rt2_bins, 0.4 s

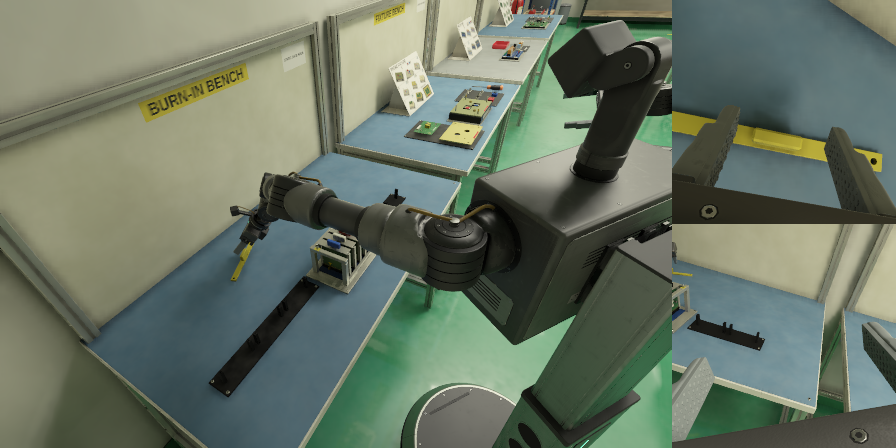R 426 -455 409, 71 67 -21, 69 -59 42, 110. L 708 566 70, 33 55 -77, 85 -52 0, 64. Base. Camera -250 579 842, 73 -28 -63, -40 -91 -6

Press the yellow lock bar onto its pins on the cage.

0 128 128 128 128 128 128 0 129 127 98 129 128 128 126 128 128 128
